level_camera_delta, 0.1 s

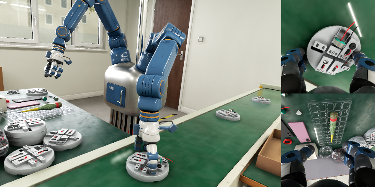R -446 170 983, -16 91 -37, 73 -14 -67, 60, tips 0 -42 116, 15 40 117, -15 40 118. L 45 330 540, 2 99 -12, 20 -12 -97, 107, tips 0 67 116, 15 -62 118, -16 -62 118. Camera 360, 2 24 97, 100 -8 0

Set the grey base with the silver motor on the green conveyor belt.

R500500500500500500501t500500500i500500500m500500500 L500499500500500500499t500498500i500499500m500499500
